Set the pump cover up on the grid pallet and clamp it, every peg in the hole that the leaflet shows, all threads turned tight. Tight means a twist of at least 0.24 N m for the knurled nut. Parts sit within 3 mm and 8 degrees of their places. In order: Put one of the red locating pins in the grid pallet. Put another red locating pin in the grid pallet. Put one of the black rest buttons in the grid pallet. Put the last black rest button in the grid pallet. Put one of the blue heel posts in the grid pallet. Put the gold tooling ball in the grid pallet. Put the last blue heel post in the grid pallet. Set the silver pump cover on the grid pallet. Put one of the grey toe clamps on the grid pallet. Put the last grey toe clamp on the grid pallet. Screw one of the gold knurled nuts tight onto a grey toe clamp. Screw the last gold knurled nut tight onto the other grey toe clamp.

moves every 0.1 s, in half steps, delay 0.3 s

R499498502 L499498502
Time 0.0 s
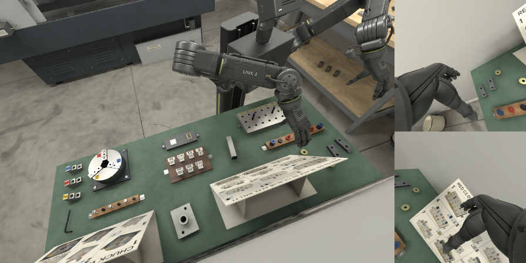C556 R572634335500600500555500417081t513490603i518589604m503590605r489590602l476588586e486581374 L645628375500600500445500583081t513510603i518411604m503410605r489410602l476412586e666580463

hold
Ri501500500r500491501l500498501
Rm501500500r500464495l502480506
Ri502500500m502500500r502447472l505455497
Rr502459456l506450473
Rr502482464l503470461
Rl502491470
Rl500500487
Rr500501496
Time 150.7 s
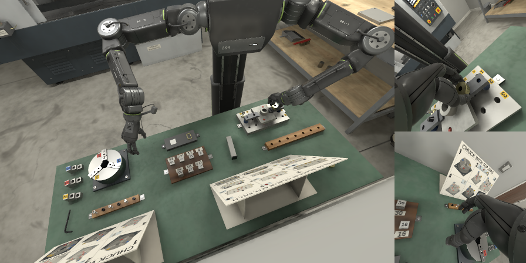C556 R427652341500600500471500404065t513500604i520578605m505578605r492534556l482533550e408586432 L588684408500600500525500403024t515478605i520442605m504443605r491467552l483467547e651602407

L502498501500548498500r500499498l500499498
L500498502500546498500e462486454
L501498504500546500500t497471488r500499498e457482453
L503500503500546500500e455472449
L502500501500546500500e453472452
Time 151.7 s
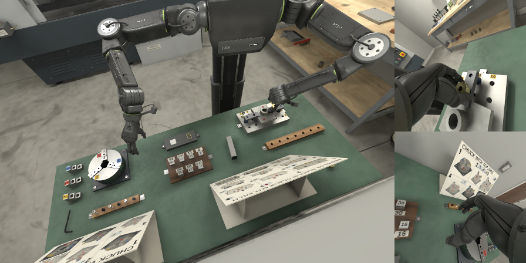C556 R427652341500600500471500404065t513500604i520578605m505578605r492534556l482533550e408585432 L588684409500600500459500409023t517478604i519442605m503444605r492465547l482465543e634596388

L502498501500516500500t492471488i499516495m501512495e477488483
L502500501500518500500
L504500501498518500500e475488483
L502500501500496500500t491471488e505502503
hold
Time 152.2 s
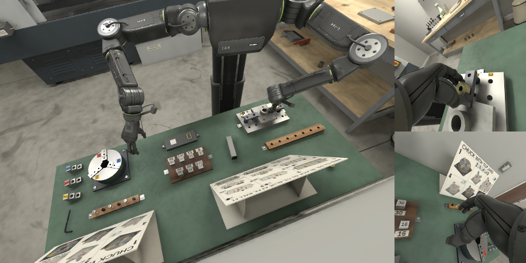C556 R427652341500600500471500404065t513500604i520578605m505578605r492534556l482533550e408585432 L588684409500600500449500414023t516478604i521442605m504444605r492464547l482465542e631595385

hold
hold
hold
Lt495482494i498509497m501508497
L503498503t499497500i500502500m500501500
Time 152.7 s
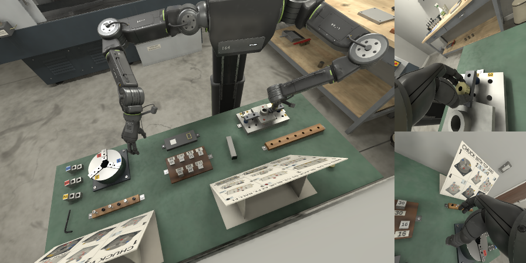C556 R428652341500600500471500404065t513500604i520578605m505578605r492534556l482533550e408586432 L588684408500600501451501413023t514478604i521443605m504443605r492464547l482465542e631595386

L503496503t500501500i500499500m500499500
L502496501t500501500i500499500m500499500
L502496501t499501500i500498500m500498500
L500494502t499501500i500497500m500498500
L500482502t499507500i500493500m500492500r500500501l500501502
L504468499500496500500t499511500i499489500m501488500r500503503l500501504e501466496
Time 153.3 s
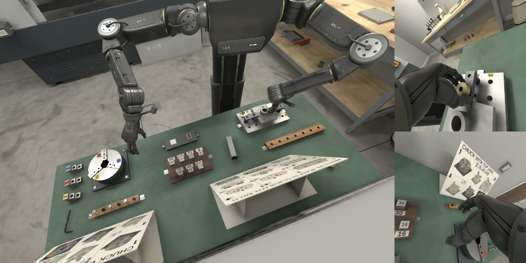C556 R427652341500600500471500404065t513500604i520578605m505578605r492534556l482533550e408585432 L588683409500600501450501413028t514481605i521441605m504441605r492464547l482465542e631595386

L516458480500476500500t499513500i499489500m501487500r500502505l500501503e520448507
L527458460500452500500t500508500m501492500r500501503l501501505e548448529
L539468443500434500500r500500502e563460546
L545478433500428500500r500501502e567478556
L548488428498426500500r500500502e561492557
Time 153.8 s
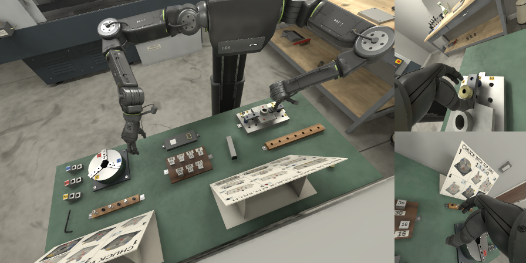C556 R427652341500600500471500404065t513500604i520578605m505578605r492534556l482533550e408585432 L589678407500600500457500410053t513493605i520428606m505427605r492466551l482466546e633590386

L548492426498428500500r500500502l500500501e555504556
L548494426500428500500e543506547
L548496426500428500500r500500502e532502537
L548498428500426500500
L548498426498426499500
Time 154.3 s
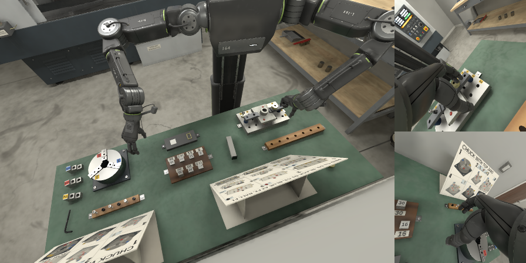C556 R428652341500600500471500404065t513500604i520578605m505578605r492534556l482533550e408585432 L600673390500600500515501401057t513496605i520427606m505426605r492467554l482467550e648585399

L550500426498426499500
L548500428498428499500
L548500428498428500500e510506514
L548500428498428500500e507504511
L548500426498426500500e503510505
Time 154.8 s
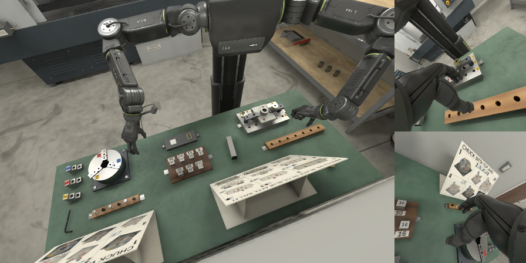C556 R428652341500600500471500404065t513500604i520578605m505578605r492534556l482533550e408586432 L609673375500600500561500421057t513496605i520426606m505426605r492467556l482467550e652586404

L548500426500426498500e504518509
L546502427500426498500e502524508
L546506427498428499500e501528506
L546510429498428500500e496520501
L546514429498426500500e495522495
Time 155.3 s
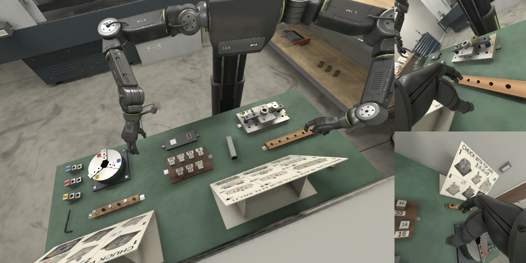C556 R428652341500600500471500404065t513500604i520578605m505578605r492534556l482533550e408585432 L619673359500600501594500465057t513496605i520426606m505426605r492467556l482467550e654588407

L544520429498426499500e493528496
L543530432500426498500
L539540439500428498500
L534552446498428499500e485544491
L527564458498428499500e487550499
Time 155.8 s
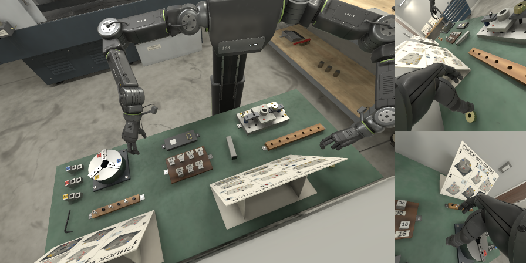C556 R428652341500600500471500404065t513500604i520578605m505578605r492534556l482533550e408585432 L630677341500600501597500526057t513496605i520426606m505426605r492467556l482467550e653595407

L518572471498430499500e488550501
L509564485498446499500e489542505
L503550495498468499500
L498530500498486499500
hold
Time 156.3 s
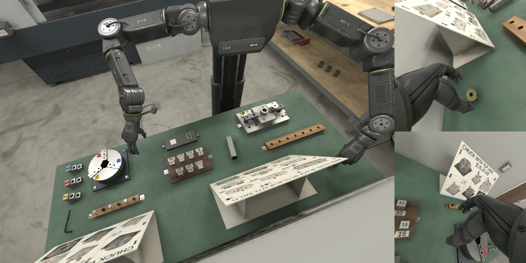C556 R428652341500600500471500404065t513500604i520578605m505578605r492534556l482533550e408585432 L636689332500600501574499568057t513496605i520426606m505426605r492467556l482467550e650603407

hold
hold
L499500502500500500500
Li500502500m500503500
L499510502t499497500i500504500m500505500
L499520502i500504500m500505500
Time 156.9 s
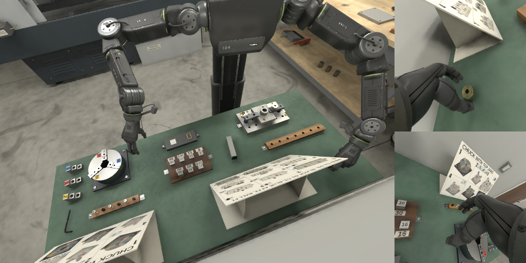C556 R428652341500600500471500404065t513500604i520578605m505578605r492534556l482533550e408585432 L636694331500600500567500574057t513496605i520426606m505426605r492467556l482467550e649607407

L499528502i500504500m500505500
L499530502t500497500i500505500m500505500
L500520502i500505500m500505500
Lt500497500i500505500m500505500
Lt500497500i500506500m500505500
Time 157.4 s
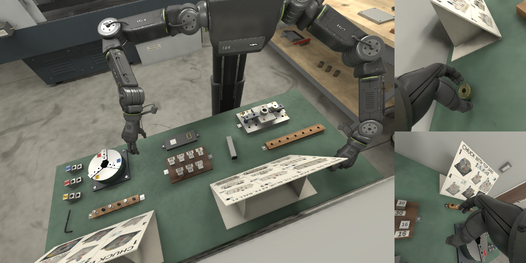C556 R428652341500600500471500404065t513500604i520578605m505578605r492534556l482533550e408585432 L636698331500600500567500574049t512493605i520432606m505432606r492467556l482467550e648609406

Lt500496500i500506500m500505500
Lt500496500i500506500m500505500
Lt500495500i500506500m500506500
Lt500495500i500506500m500506500
Lt500494500i500506500m500506500
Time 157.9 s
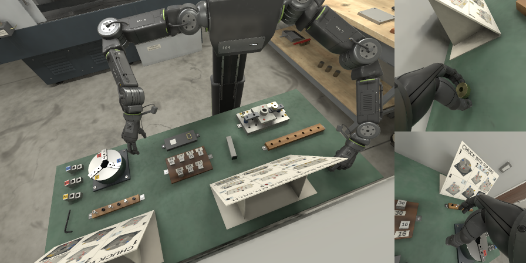C556 R428652341500600500471500404065t513500604i520578605m505578605r492534556l482533550e408585432 L636700331500600500567500574035t512488605i520440606m505440606r492467556l482467550e646612406

Lt500497499i499502499m500501499
Lt501492498i499503498m500503498r500499499l500500499
Lt501487497i499505498m500505497r500500497l500500498
Lt501486497i499507498l501500498
L499486502m500506498r500500498l501500498
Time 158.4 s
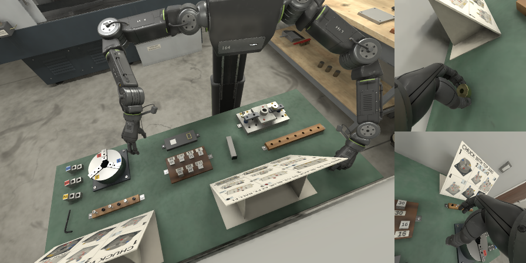C556 R428652341500600500471500404065t513500604i520578605m505578605r492534556l482533550e408585432 L636700331500600500567500574028t512485605i520445606m505445606r492467556l482467550e646611406

L495470505500502500500r500500498l501500498e515486511
L475458523500510500500r500500498l500500498e530470523
L451452545500522500500t501490498i499506499m500505498r500500498l500500498
L430454567500530500500t501491499i499505499r500500498l500500498
L416458578500534502500t501490498r500500498
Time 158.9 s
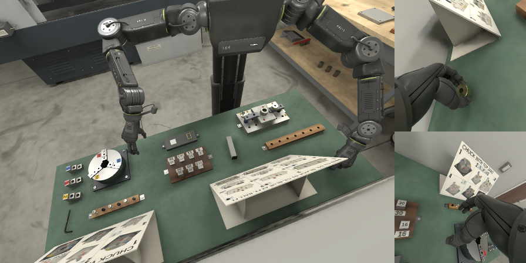C556 R428652341500600500471500404065t513500604i520578605m505578605r492534556l482533550e408585432 L636697332501600500567499574026t513483604i520445605m505445605r492466552l483467547e647610407

L409462582500536502500t501488498i499506498m500506498r500500498l500499498
L408466585500536502500t501487498r499499498
L408470585500538502500e517468518
L408470585500538502500l500499499
L406470585502536501500r500499499
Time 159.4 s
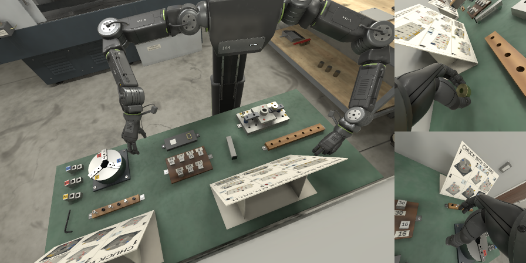C556 R428652341500600500471500404065t513500604i520578605m505578605r492534556l482533550e408585432 L618687348501600500584499555026t513484604i520446605m505445605r492466548l482466544e657600416

L406472587502536501500
L406472587502536501500
L406472587500538502500
L406472585500538502500
L408472585502538501500e489492474
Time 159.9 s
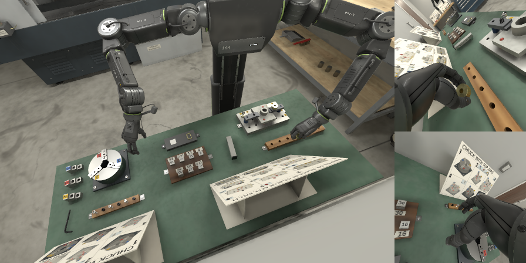C556 R428652341500600500471500404065t513500604i520578605m505578605r492534556l482533550e408585432 L600682364501600500594499533026t513483605i520445605m506445605r492465547l482465543e658596417

L408472585502536500500
L406474587502536500500
L406476587500536502500
L408482587500536502500
L418496578500534502500
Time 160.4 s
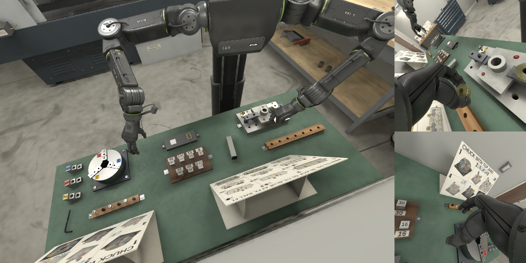C556 R428652341500600500471500404065t513500604i520578605m505578605r492534556l482533550e408586432 L577676383501600500600499504026t513483605i520445605m506445605r492465547l482465543e656594412

L432512566500528502500
L455524544502518500500
L479526524
L494520510500504500500
L501510504
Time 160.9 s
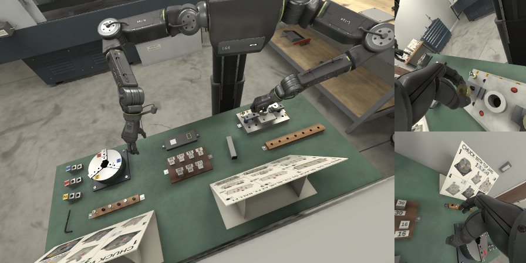C556 R427652341500600500471500404065t513500604i520578605m505578605r492534556l482533550e408586432 L561675398500600499598500482026t513483605i520445605m506445605r492465547l482465543e650598404

hold
hold
hold
L500500502
L499500502
L499504504
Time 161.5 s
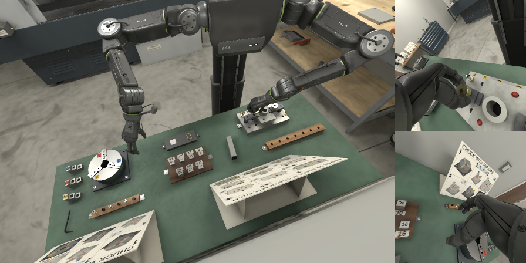C556 R427652341500600500471500404065t513500604i520578605m505578605r492534556l482533550e408586432 L560679399501600500598499479026t513483605i520445605m506445605r492465547l482465543e647601402

L499508504
L501512504
L500512502
L500510502
hold
L502504501
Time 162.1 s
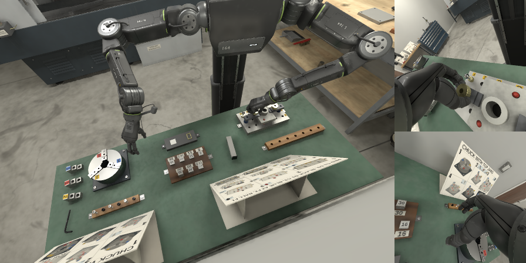C556 R428652341500600500471500404065t513500604i520578605m505578605r492534556l482533550e408586432 L559680399501600500598499479026t513483605i520445605m506445605r492465547l482465543e647602401

L502500501
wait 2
L502500501500544500500
L502500501500588500500
L502500501500620500500
L500500500500624502500t499489497m499507497r500499500
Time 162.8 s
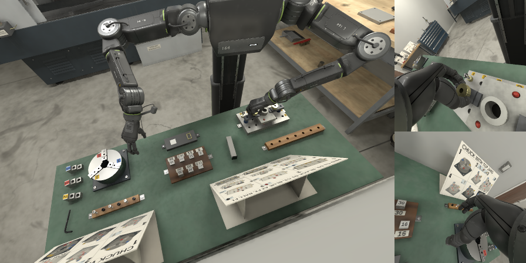C556 R427652341500600500471500404065t513500604i520578605m505578605r492534556l482533550e408586432 L559682399501600500598499479026t513483605i520445605m506445605r492465547l482465543e646603401

L500498502502590501500
L500498502502548501500
hold
hold
hold
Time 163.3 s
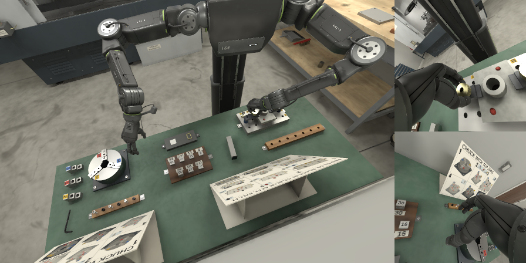C556 R427652341500600500471500404065t513500604i520578605m505578605r492534556l482533550e408586432 L559682399500600499559499419025t514483604i520444605m505445605r492464547l482465543e634601389

L504498499t499492499i500506499m500504499
L506496499t500497500i500502500m500501500
Lt500501500i500499500m500499500
L502498500t500502500
L485500506t500503499i499499499m500499499e483498488
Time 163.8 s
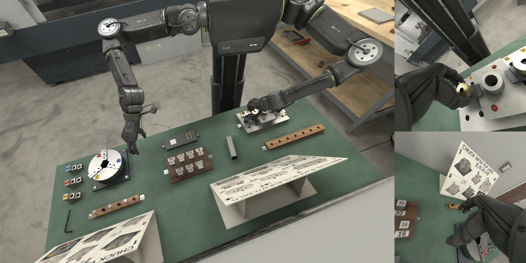C556 R427652341500600500471500404065t513500604i520578605m505578605r492534556l482533550e408586432 L559682399500600500553500415026t513483604i520444606m505445605r492464547l482465543e632601388

L466500514t500503500i500499500m500499500
L458500523t500505500i500493500m500493500r500501501l500500501
L463500532t499504500i500492500m500492500r500502503l501502502
L479500538t500501500r500501505l500501504
L495498545t500497500m501497500l500501503
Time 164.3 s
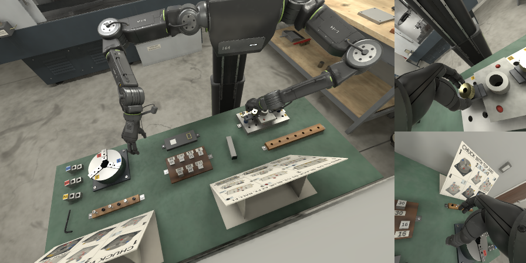C556 R428652341500600500471500404065t513500604i520578605m505578605r492534556l482533550e408586432 L556681400500600500553500415035t513489604i520441606m505442605r492464547l482465543e630601386

L516500541t503496501r500500502
L531500536t506494501r500500502l500500502
L542500521t511494501l500500502
L548502505t517496502r500500502l500500502
L546502485t518504502r500500502e529488516
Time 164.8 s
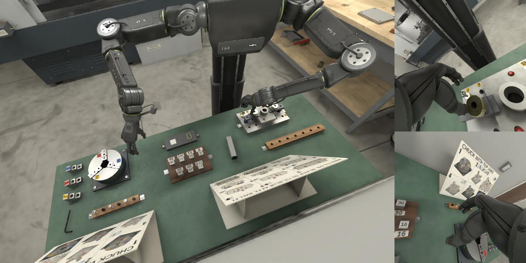C556 R427653341500600500471500404065t513500604i520578605m505578605r492534556l482533550e408585432 L552681407500600500553500415046t502493603i520434605m505434605r492466552l482467547e627602385

L535504467t516512502l500500501e514488507
L512504458t508516501
L488502462t500510500l501500501
L471500476t493502500
L463498491t492497500
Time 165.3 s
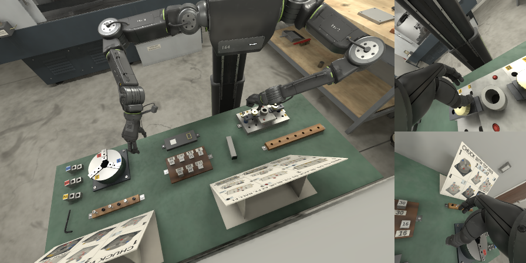C556 R428652341500600500471500404065t513500604i520578605m505578605r492534556l482533550e409586431 L560682404500600500553500415041t521488605i520434605m506434605r492466555l482467549e633600388

L465498509t494496500
L471500524t495494500
L482500535t498493500
L496500542t500491500
L514500542t503491500
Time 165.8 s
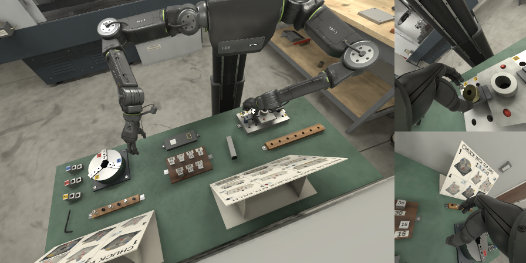C556 R427652341500600500471500404065t513500604i520578605m505578605r492534556l482533550e408585432 L554682401500600500553500415047t513493605i520434605m506434605r492466555l482467550e628601385

L529500536t506492500
L542500521t509495500
L548500503t511500501e531488517
L541502482t510506501
L529502466t507510502
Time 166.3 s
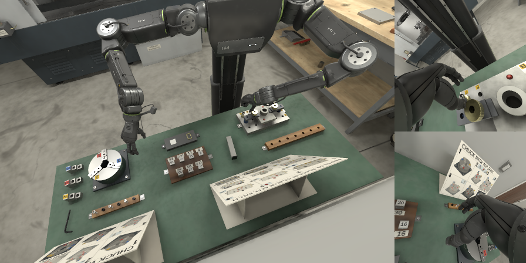C556 R427652341500600500471500404065t513500604i520578605m505578605r492534556l482533550e408585432 L554682408500600500553500415034t506481603i520434605m506434605r492466555l482467550e628602385

L506502459t502512501
L488502462t498512501
L473500474t496508500
L465500490t494505500
L465498507t494501500
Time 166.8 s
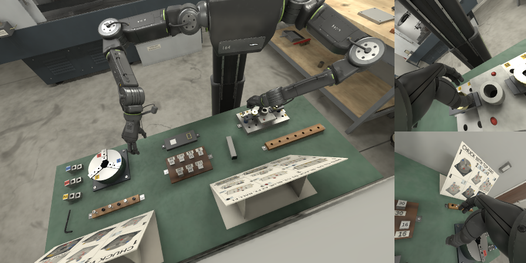C556 R428652341500600500471500404065t513500604i520578605m505578605r492534556l482533550e409586431 L560682403500600500553500415039t520485604i520434605m506434605r492466555l482467550e633600388

L468498522t495497500
L482500535t496494500
L496500542t498493500e497498497
L516500539t502492500e509494504
L531500534t506492500
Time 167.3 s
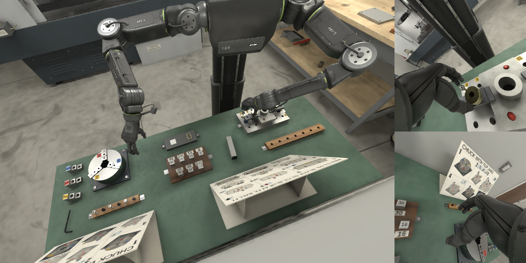C556 R427652341500600500471500404065t513500604i520578605m505578605r492534556l482533550e408585432 L553682402500600500553500415048t511495604i520434605m506434605r492466555l482467550e627601385

L542500519t510493501
L548500503t514498501
L543502483t513504502
L531504468t510510502
L510504458t504513502
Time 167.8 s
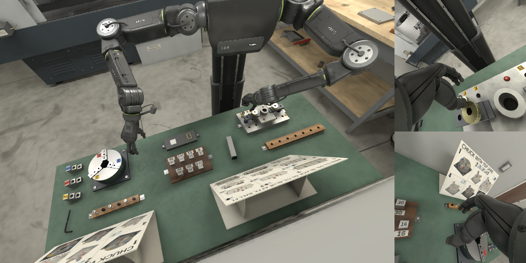C556 R427652342500600500471500404065t513500604i520578605m505578605r492534556l482533550e408585432 L556681409500600500553500415030t509476603i520434605m506434605r492466555l482467550e630600386

L490502459t500513501
L473500474t497509500
L465500490t496505500
L463498509t495501500
L468498522t495498500e473502484
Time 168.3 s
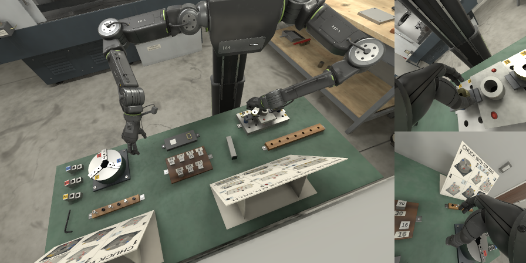C556 R428652341500600500471500404065t513500604i520578605m505578605r492534556l482533550e409586432 L558682401500600500553500415044t519491605i520434605m506434605r492466555l482467550e631600387

L482500535t496494500e483500490
L496500542t498491500e495498495
L514500542t501489500
L529500536t505489500
L542500521t510491501
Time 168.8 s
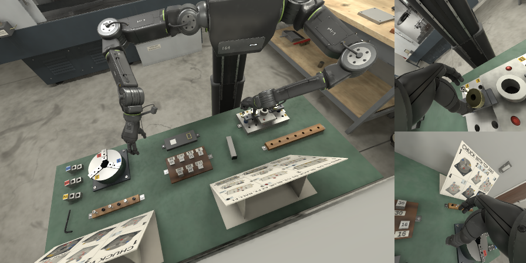C556 R427652341500600500471500404065t513500604i520578605m505578605r492534556l482533550e408585432 L552682404500600500553500415050t509496604i520434605m506434605r492466555l482467550e626601384

L548500505t514496501
L543502483t514503501
L531504466t510509502
L510504458t505512502
L492502461t500512501
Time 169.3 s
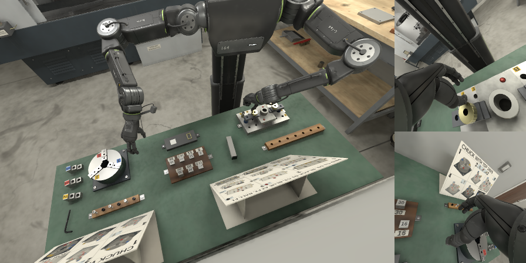C556 R427652342500600500471500404065t513500604i520578605m505578605r492534556l482533550e408585432 L557682409500600500553500415029t512475603i520434605m506434605r492466555l482467550e630600386

L488498476t497508500
L492498492t495505500
Lt494502500
Lt495500500
Lt496499500
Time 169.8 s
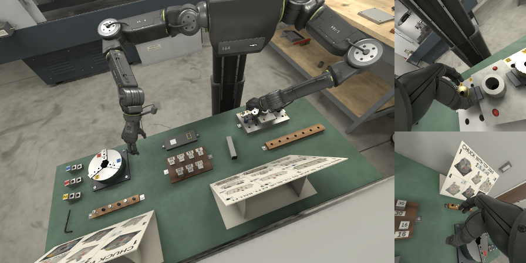C556 R427652341500600500471500404065t513500604i520578605m505578605r492534556l482533550e408586432 L558682401500600500553500415044t519490605i520434605m506434605r492466555l482467550e631600387

L500500502t497498500
L488500501t499497500
L473498500t500497500e473500484
L466498511t500496500
L466498523
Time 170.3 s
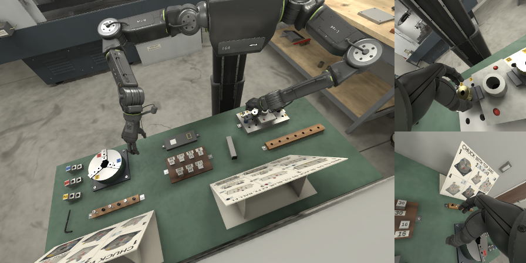C556 R428652341500600500471500404065t513500604i520578605m505578605r492534556l482533550e408586432 L558682401500600500553500415044t512491605i520434605m506434605r492466555l482467550e631600386

L480500536t501494500
L496500542t502493500
L516500541t504493499
L531500536t506493500
L542500519t510496500
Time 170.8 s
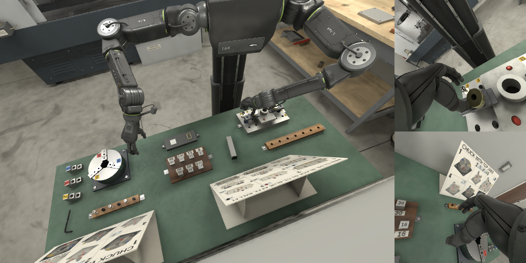C556 R427652341500600500471500404065t513500604i520578605m505578605r492534556l482533550e408585432 L552682404500600500553500415044t509491604i520434605m506434605r492466555l482467550e625601383

L548500501t511501501
L541502482t509506501
L529504466t505511502
L507502461t501512501e497494497
L488502462t498511501
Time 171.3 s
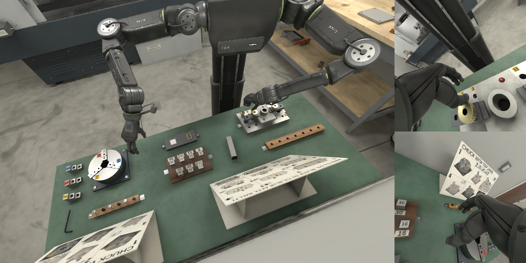C556 R427652342500600500471500404065t513500604i520578605m505578605r492534556l482533550e408585432 L558682408500600500553500415030t515477603i520434605m506434605r492466555l482467550e630600386

L473500474t496507500
L464498488t494504500
L465498509t494500500
L471498524t496497500
L482500535t497495500
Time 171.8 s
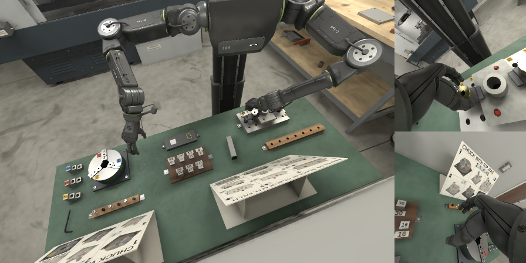C556 R428652341500600500471500404065t513500604i520578605m505578605r492534556l482533550e408586432 L557683401500600500553500415046t517492605i520434605m506434605r492466555l482467550e630600386

L496500542t500493500
L514500542t502492500e509496504
L529500534t506491500
L542500519t511492501
L548500505t514497501
